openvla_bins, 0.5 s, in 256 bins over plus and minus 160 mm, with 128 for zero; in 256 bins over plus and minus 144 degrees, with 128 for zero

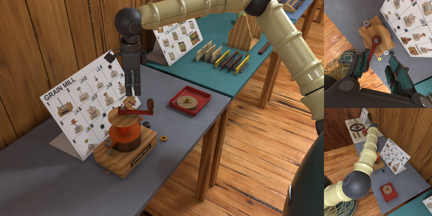R -100 -76 1016, -1 78 63, -7 -63 77, 52. Base. Camera 903, 0 -77 -63

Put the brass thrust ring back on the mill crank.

197 126 174 128 121 122 119 128 128 128
